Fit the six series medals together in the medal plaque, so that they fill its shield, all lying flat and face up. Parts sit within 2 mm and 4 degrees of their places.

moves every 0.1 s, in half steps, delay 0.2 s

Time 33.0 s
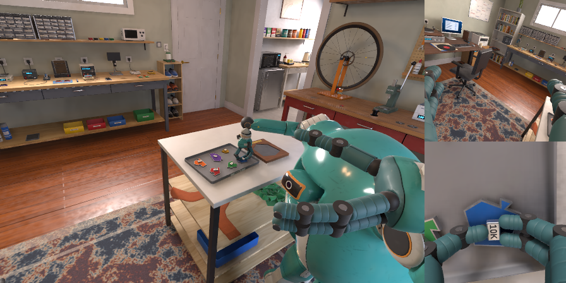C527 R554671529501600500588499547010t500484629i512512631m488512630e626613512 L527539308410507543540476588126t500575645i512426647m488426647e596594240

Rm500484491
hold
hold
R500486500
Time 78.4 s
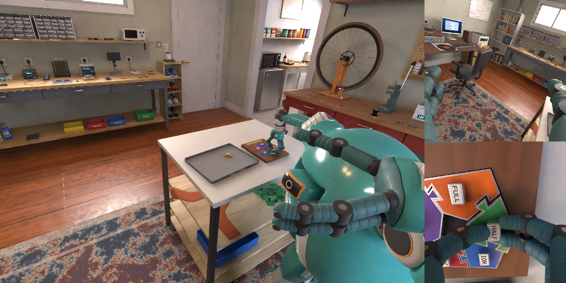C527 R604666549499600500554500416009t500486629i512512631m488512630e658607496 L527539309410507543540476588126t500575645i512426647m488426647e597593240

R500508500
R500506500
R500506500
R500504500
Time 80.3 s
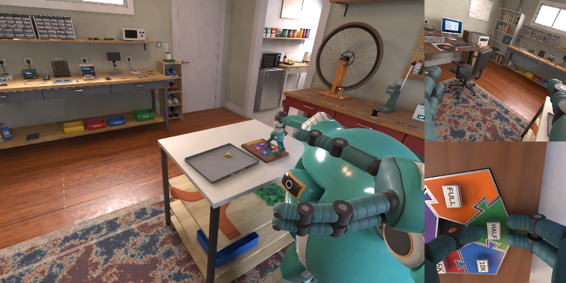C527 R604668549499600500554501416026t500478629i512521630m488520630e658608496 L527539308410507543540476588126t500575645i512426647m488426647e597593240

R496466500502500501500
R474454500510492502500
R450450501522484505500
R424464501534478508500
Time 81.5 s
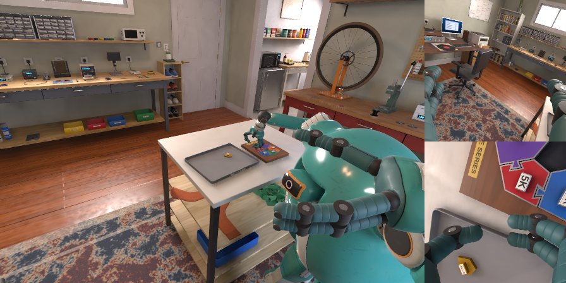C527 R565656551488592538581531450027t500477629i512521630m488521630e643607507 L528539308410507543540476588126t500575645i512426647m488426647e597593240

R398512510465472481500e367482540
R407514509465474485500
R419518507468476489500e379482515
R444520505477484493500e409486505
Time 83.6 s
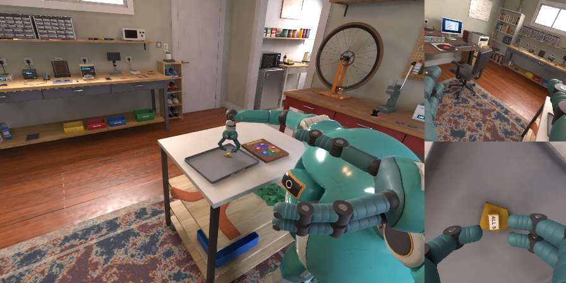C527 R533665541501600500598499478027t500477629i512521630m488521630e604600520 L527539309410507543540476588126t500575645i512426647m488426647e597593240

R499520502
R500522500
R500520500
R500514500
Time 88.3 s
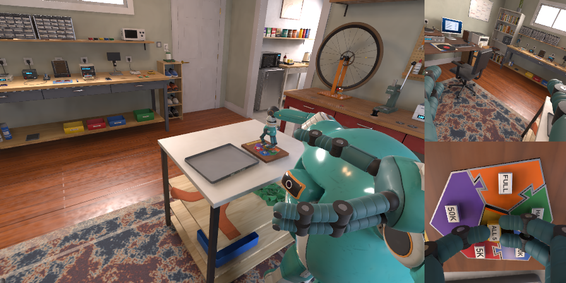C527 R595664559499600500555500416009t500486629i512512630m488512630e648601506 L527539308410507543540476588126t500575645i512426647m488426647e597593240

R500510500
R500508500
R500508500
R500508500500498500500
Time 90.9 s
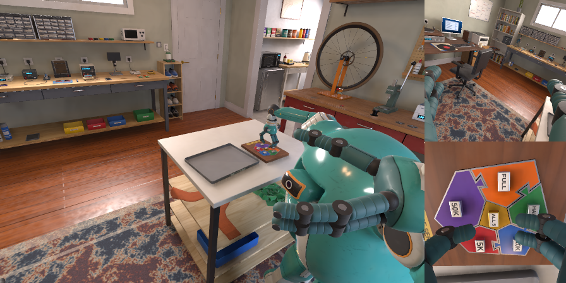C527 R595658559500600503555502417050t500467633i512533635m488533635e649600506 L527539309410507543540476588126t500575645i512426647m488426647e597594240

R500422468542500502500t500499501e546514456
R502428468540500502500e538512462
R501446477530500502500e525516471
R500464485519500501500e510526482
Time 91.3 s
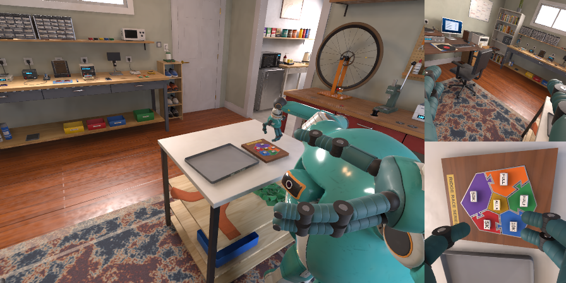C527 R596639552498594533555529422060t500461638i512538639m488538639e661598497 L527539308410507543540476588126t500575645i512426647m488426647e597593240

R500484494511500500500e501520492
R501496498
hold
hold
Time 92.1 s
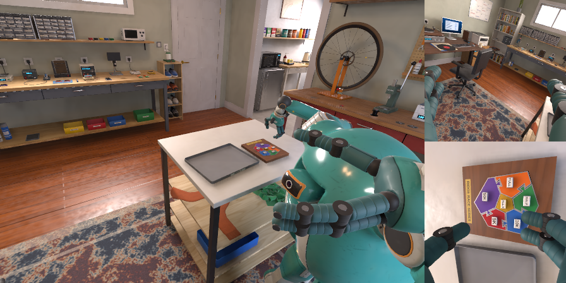C527 R596634550497591542555536425060t500461638i512538639m488538639e662601495 L527539308410507543540476588126t500575645i512426647m488426647e597593240

hold
hold
hold
hold
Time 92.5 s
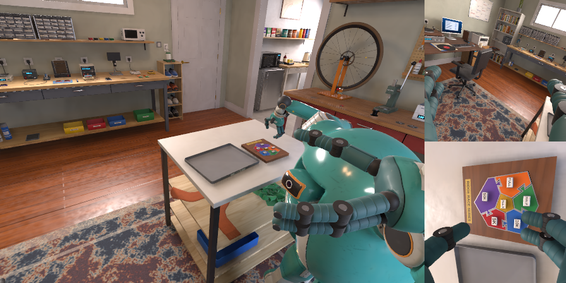C527 R596634550497591542555536425060t500461638i512538639m488538639e662601495 L527539308410507543540476588126t500575645i512426647m488426647e597593240

done
